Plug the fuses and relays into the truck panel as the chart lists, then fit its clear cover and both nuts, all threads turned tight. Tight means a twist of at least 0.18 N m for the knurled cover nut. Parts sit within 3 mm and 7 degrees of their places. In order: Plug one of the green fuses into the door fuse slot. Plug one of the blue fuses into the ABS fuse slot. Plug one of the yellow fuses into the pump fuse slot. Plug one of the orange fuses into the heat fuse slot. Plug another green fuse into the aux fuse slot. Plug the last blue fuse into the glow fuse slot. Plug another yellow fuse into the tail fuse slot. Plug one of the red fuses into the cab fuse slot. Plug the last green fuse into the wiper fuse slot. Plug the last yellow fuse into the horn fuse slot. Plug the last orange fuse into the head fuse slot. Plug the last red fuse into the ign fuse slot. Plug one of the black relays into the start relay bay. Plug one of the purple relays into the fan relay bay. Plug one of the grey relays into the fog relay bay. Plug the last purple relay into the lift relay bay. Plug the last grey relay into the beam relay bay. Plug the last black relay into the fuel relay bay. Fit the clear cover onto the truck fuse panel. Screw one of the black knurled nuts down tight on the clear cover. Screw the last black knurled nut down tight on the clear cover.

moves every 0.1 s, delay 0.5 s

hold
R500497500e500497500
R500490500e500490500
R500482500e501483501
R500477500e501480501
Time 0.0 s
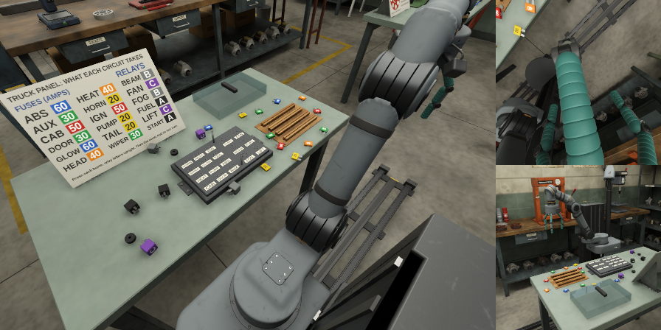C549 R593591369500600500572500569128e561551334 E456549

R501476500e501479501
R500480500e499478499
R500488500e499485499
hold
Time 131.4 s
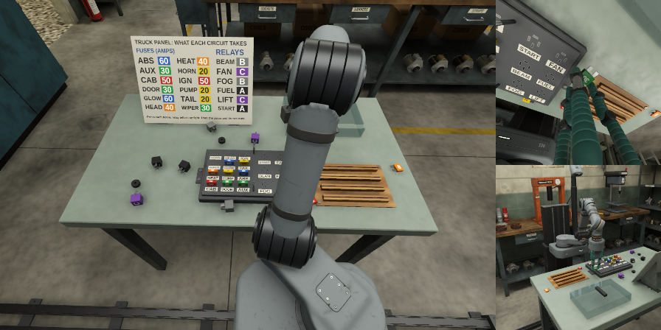C554 R540643363500599490526510596035e527548319 E502554

R447493466486495503500e476506502
R447498467486495504500
R446503467487495504500
R447509466487495503500
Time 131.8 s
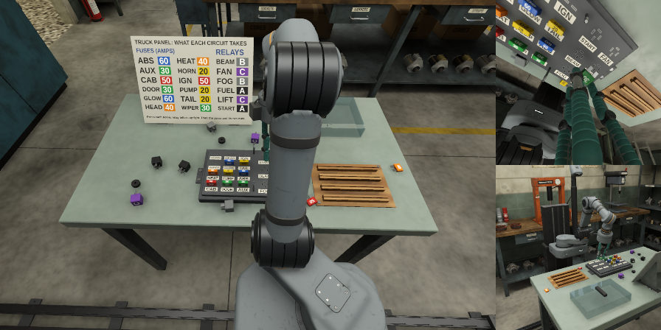C554 R518635350499596471519528594035e518547315 E502554

R450515468488496503500
R459525474490497503500
R471531482493498503500
R484528490496499503500
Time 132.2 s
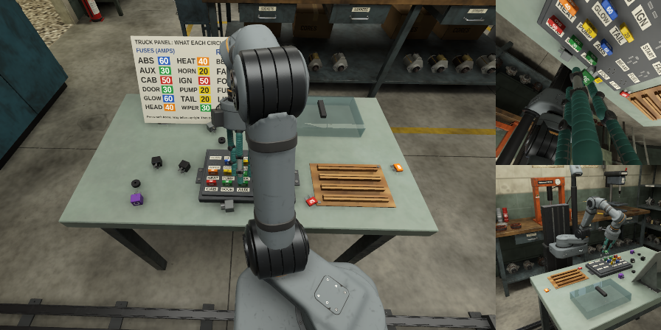C554 R495633336499589454510546588035e508548315 E502554

R494521497
R499511500
hold
hold
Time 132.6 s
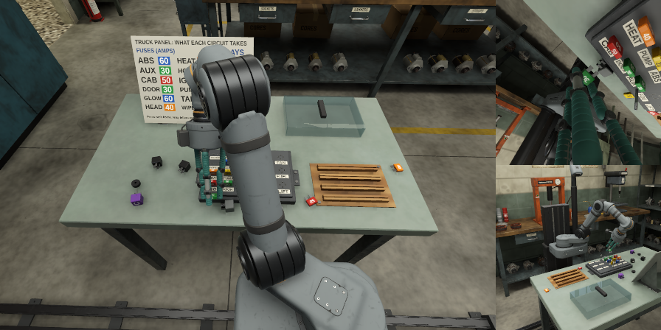C554 R476641323499580440504560580035e497554319 E502554

hold
R500503503500501499500
R499506506501502498500
R499503510
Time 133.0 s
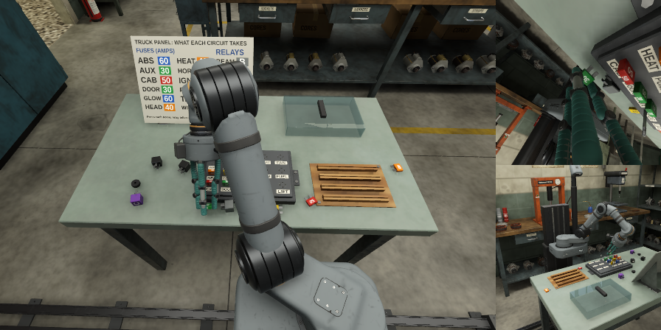C554 R473649322498578438502562578035e493558322 E502554

R500498512
R501495514
R501495516501500500507
R501497516
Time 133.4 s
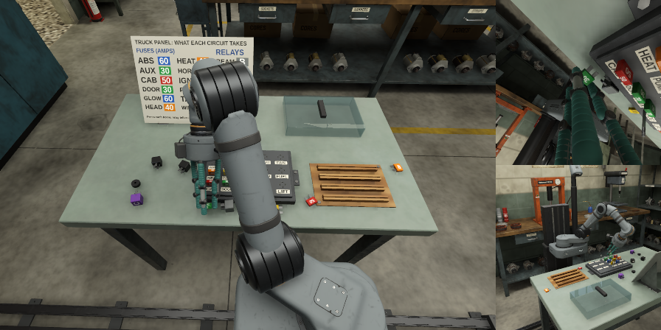C554 R473650323498578438503562578035e493559323 E502554

R501499511
R501500506
R501500503501500500490
R500496502
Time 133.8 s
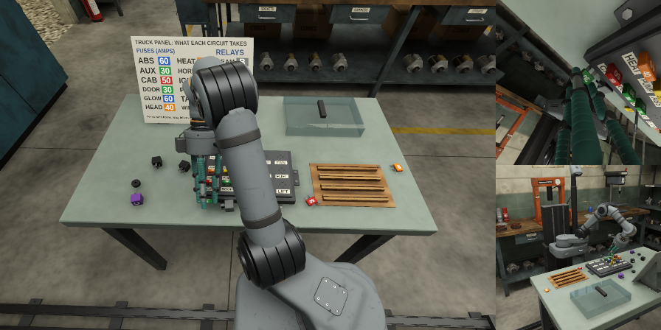C554 R473648327498578438504562578035e493560326 E502554

R500490501
R501481503
R501475506
R502476518500500500500
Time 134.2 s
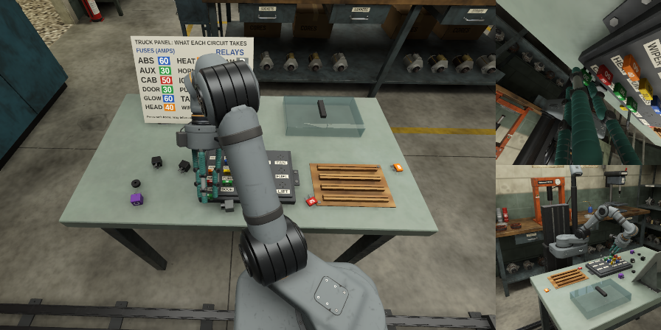C554 R473648330498579438505562578035e493561328 E502554

R502481530501500500500
R503488538
R503495540
R503502541501500500500
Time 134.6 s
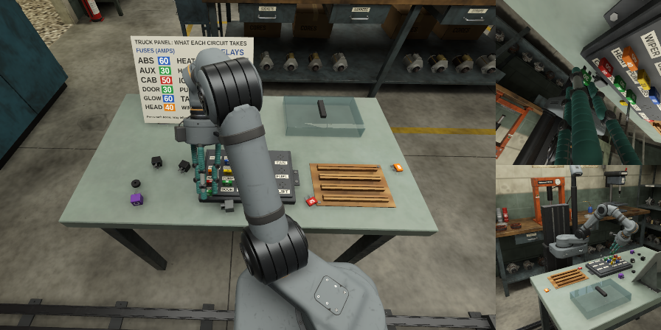C554 R473642332498579439505561579034e494560327 E502554

R503508539
R502514531501501501500
R501519522501501501500
R501517511
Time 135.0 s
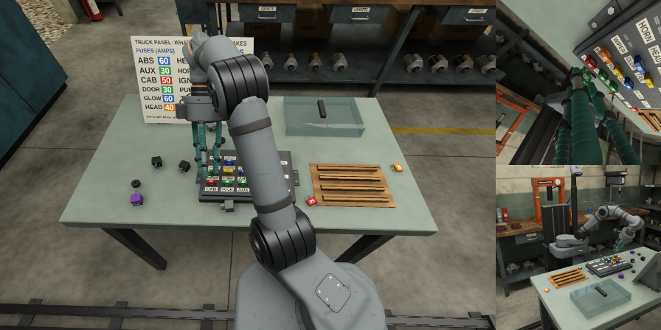C554 R474634345499580440505560580034e497562334 E502554

R500511504
R500506501
hold
hold
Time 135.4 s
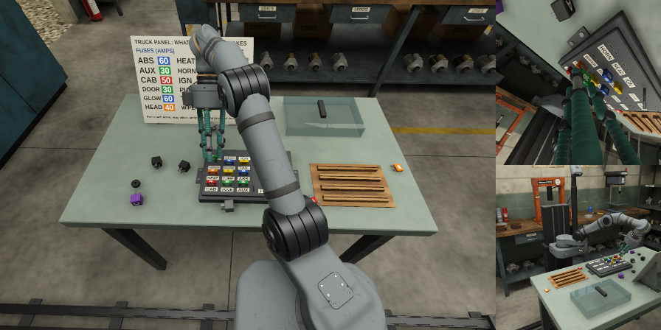C554 R475639359498581441505559581034e499574347 E502554

hold
hold
hold
R500501501
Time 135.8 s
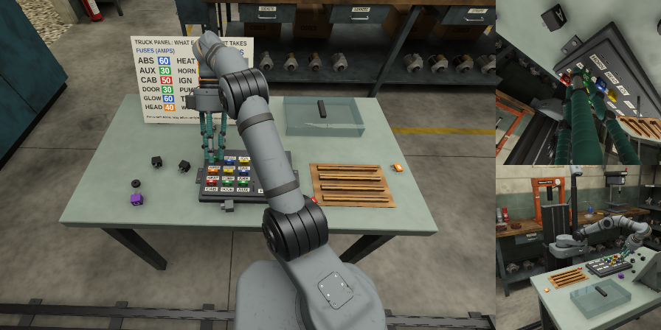C554 R475643361498581442505558581034e499578350 E502554

R500502501500499501500
R500505501
R500507500
R499505500
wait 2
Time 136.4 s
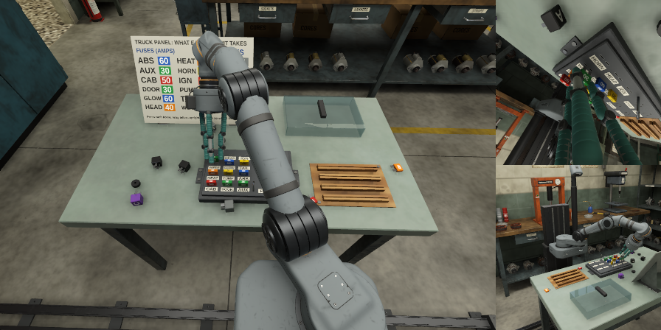C554 R475643361498581442505558581034e499578350 E502554

hold
hold
R500505500e496503500
R500509500e495504499
R500511500500500499500
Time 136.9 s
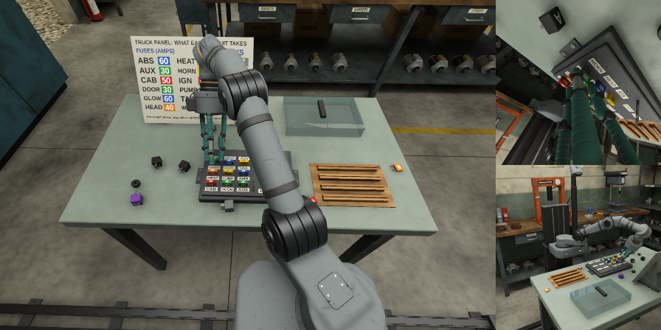C554 R475645361498581442504558581034e499579350 E502554

R500511500
R500510500
hold
R500503500
R500499500
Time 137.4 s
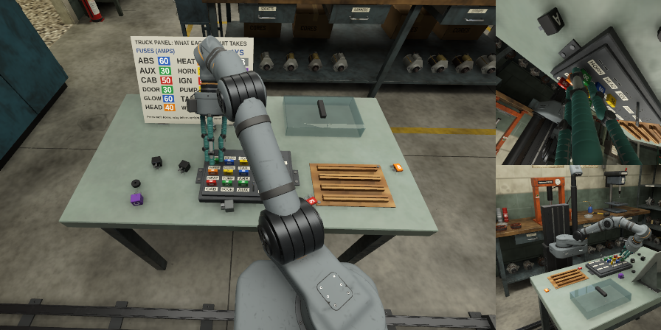C554 R475646362497581442504558581034e498579350 E502554

R500498500
hold
hold
hold
hold
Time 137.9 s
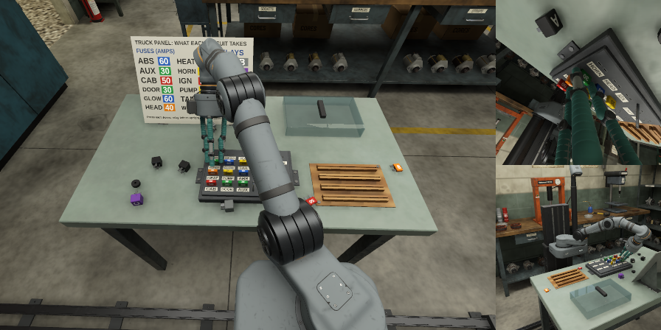C554 R475647362498581442504558581034e498580350 E502554

R500498500500500500510
R500498500500500500505
hold
hold
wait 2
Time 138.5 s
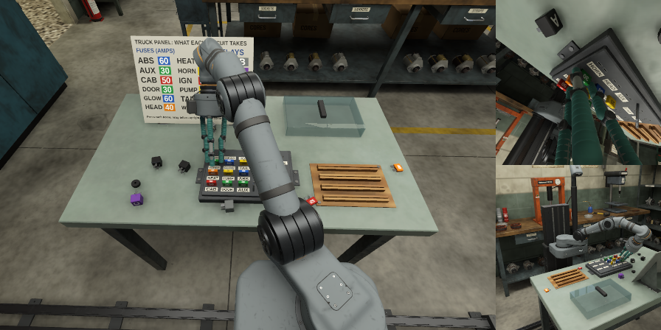C554 R475647361498581441504559581034e498580350 E502554

hold
R500492500
R502484499500502499500
R510480493503510493500
R519482485506520487507
R525485478509527483500
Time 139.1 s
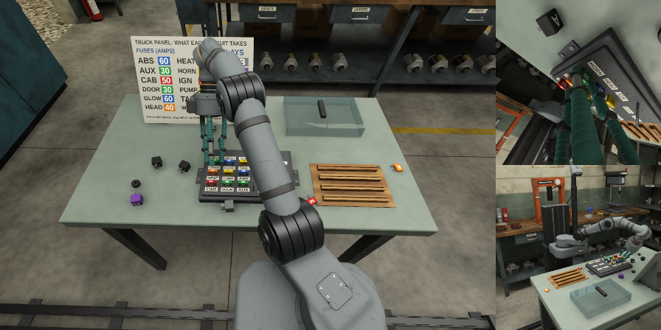C554 R475647361498581441504559581039e498580350 E502554

R529488476510531481500
R530491476510532481500e505468447
R530494476510533483500
R530496475510534484500
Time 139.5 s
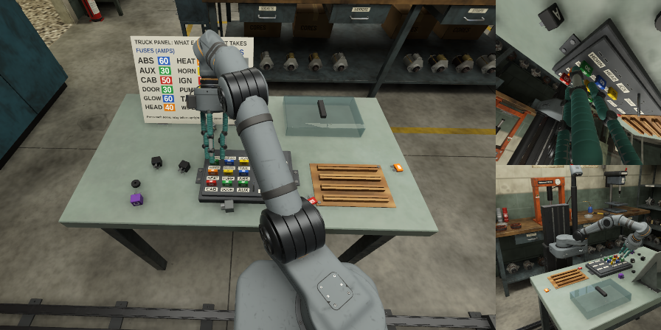C554 R477641360498582443512557581039e499575347 E502554

R530497476510535485500
R530499476510536486500
R530501476510536488500
R531503476510536490500
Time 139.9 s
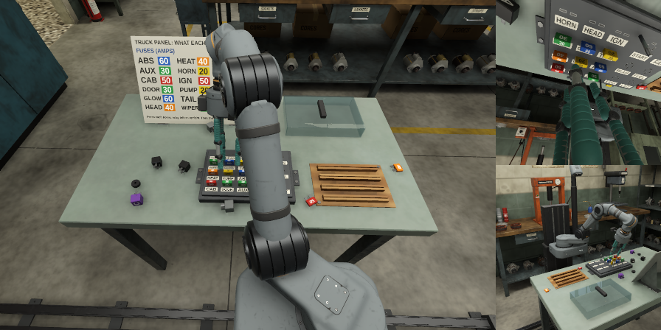C554 R489636351497590457559537572046e503557326 E502554

R531506476510537492500
R530511476509537493500
R528515477509535495500
R524521480508531496500
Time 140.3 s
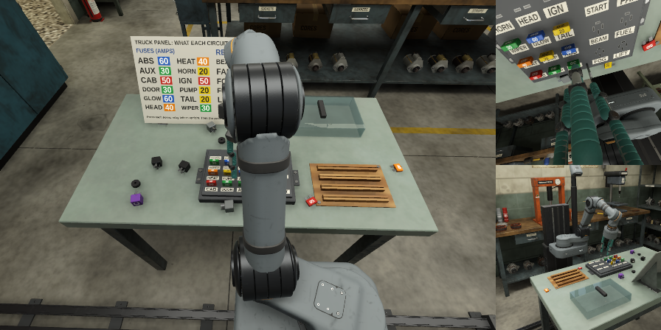C554 R501635340497596472593512535046e506548304 E502554

R519525484506524497500
R512523490504514498500
R505518496502506499500
R502509498
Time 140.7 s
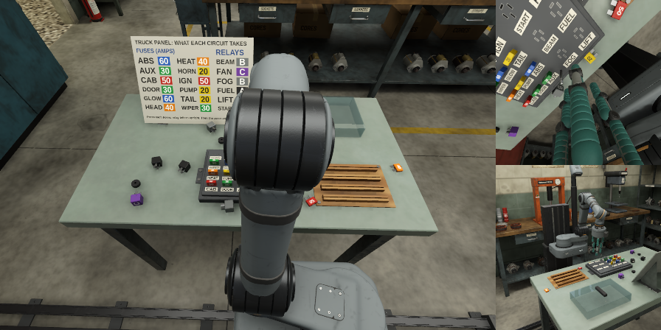C554 R514638330498599488598500481046e508543284 E502554

hold
R500500500
hold
R500500501500500500467
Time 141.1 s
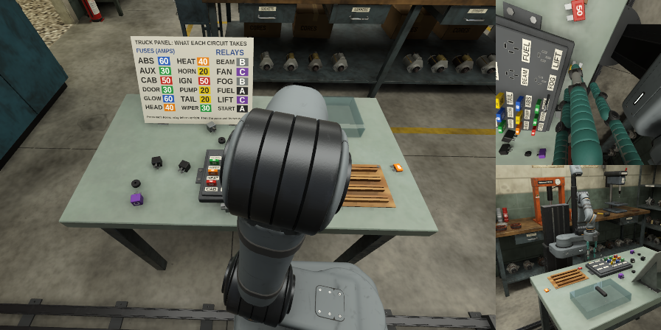C554 R522648323499600499585501448046e509542276 E502554

R500500500
hold
hold
hold
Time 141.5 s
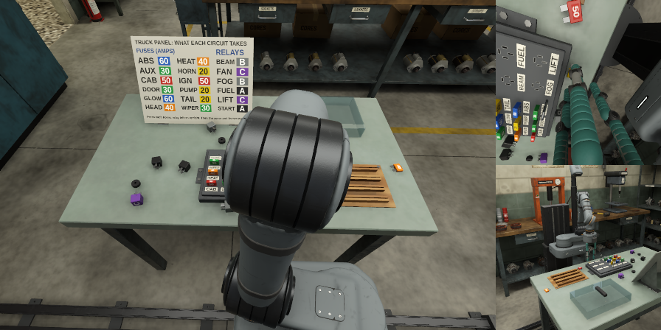C554 R523650323499600499584500446046e509542277 E502554

hold
hold
hold
hold
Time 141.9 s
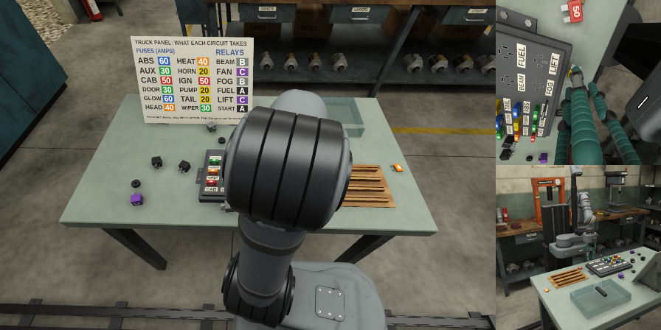C554 R523650323499600499584500446034e509542277 E502554

R499503500
R498506501500501499500
R498511501
R498514501
R499514500501500500500
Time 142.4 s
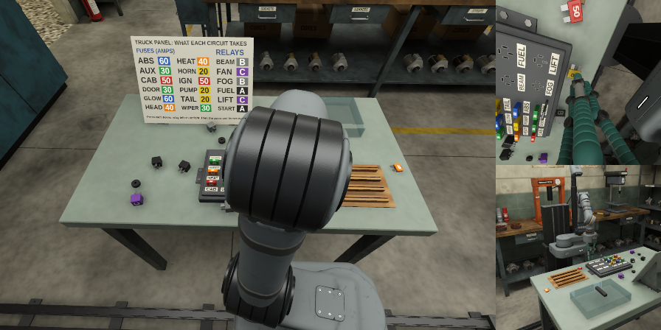C554 R523650323499600499584500446013e509542277 E502554

R500512499
R500509500
R500506500
R500502499500499500500
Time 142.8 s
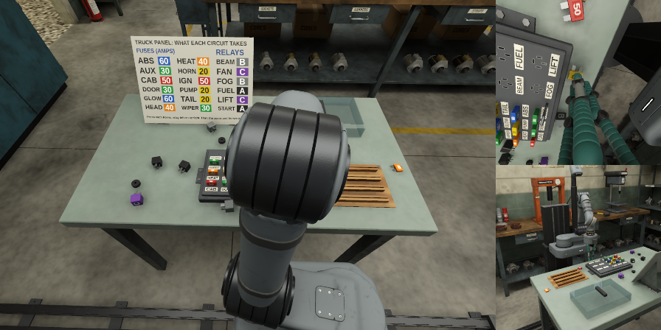C554 R522654323500600499584499446013e510542279 E502554

R500502497500496500500
R501502493500488500500
R501502490499479500500
R501503490499473500500
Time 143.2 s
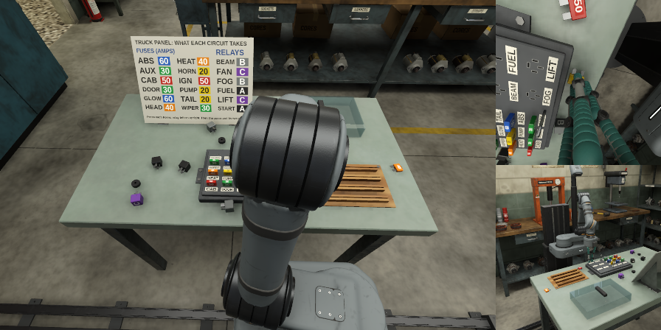C554 R522658323500600500584500446013e510543282 E502554

R502503492499471500500e501502495
R502503494499477500500
R501502496499485500500
R500502498499492500500
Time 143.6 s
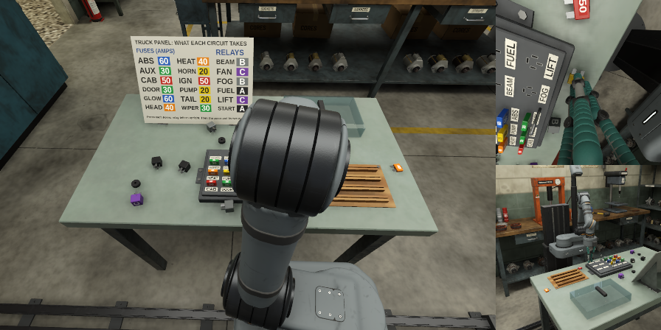C554 R522658321500600501590500456013e510543281 E502554

hold
hold
R500496499
R502488500499500500530
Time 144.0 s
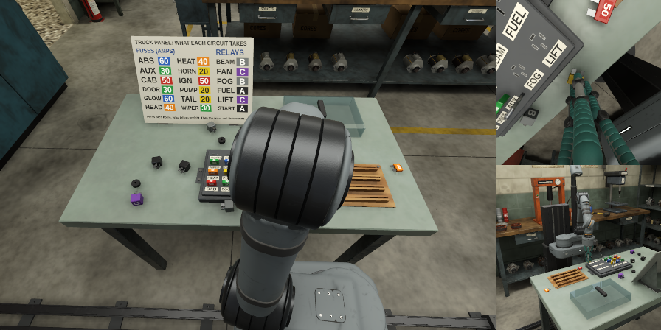C554 R523658319500600501600500491013e510543278 E502554

R512481504501500498500
R524478509502500496500
R537483515503500495500
R546490519503500494500
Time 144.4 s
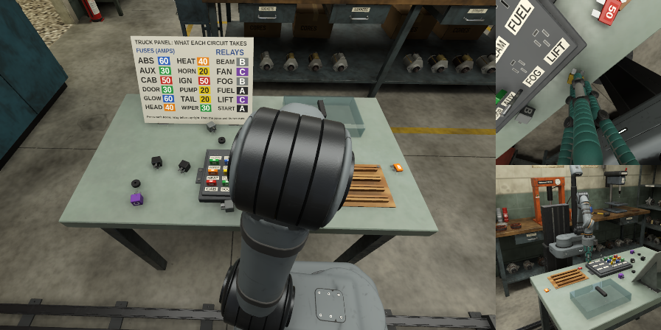C554 R523658318500600500600500495013e510543278 E502554

R545497518503500493500
R537502514503500494500
R524506509502500496500
R514507506502500498500
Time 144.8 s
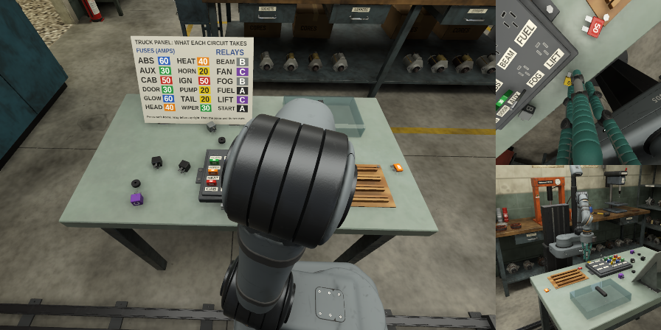C554 R530650321503600503600497496029e509542275 E502554

R506505503
R501502500500500499500
hold
hold
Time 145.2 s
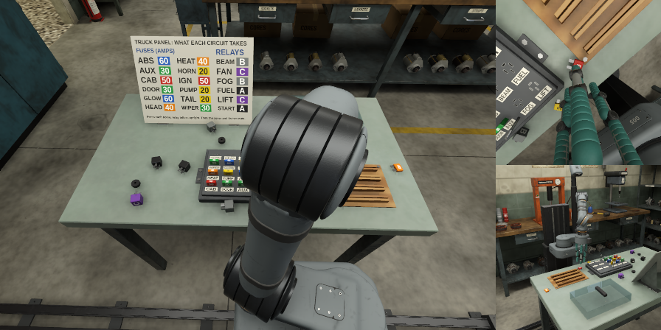C554 R547649327511599507599489495043e513542280 E502554

hold
hold
R500500500500500500503
hold
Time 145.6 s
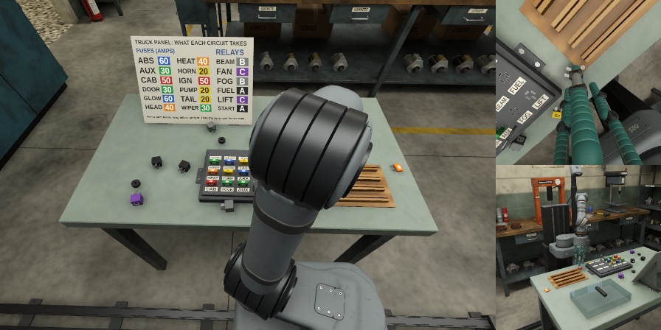C554 R550651328513599507599488495043e515543283 E502554

R502501499498501500500
R504504496495503500500
R505509496494503500500
R504516498496502499500
R503517499498501499500
R502513499
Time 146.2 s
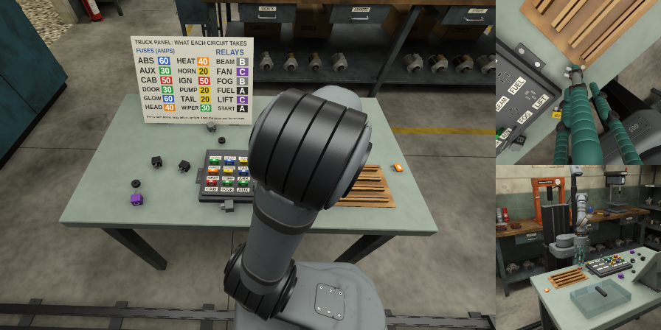C554 R550651328513599507599487495046e515543283 E502554

R501507499
hold
hold
hold
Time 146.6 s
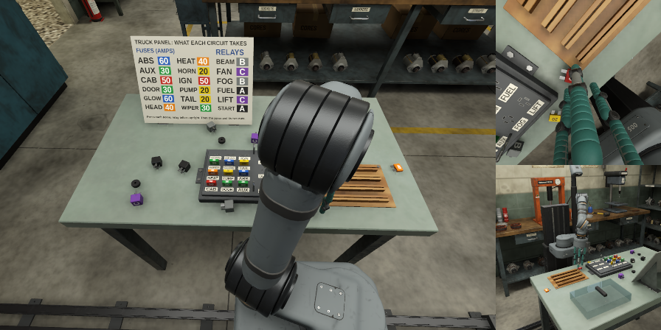C554 R551655327513599500599487493046e518544288 E502554

R500501500500500500486
hold
hold
hold
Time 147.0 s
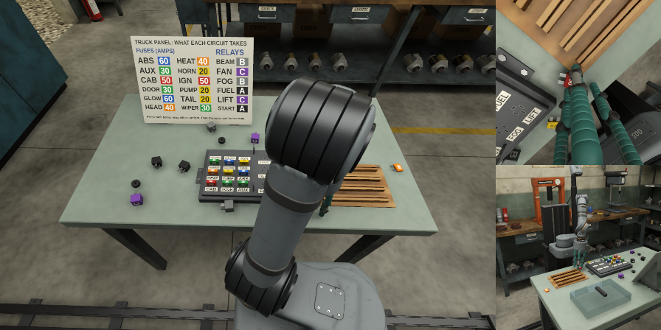C554 R552658327514599500599486492046e519545291 E502554

hold
hold
hold
hold
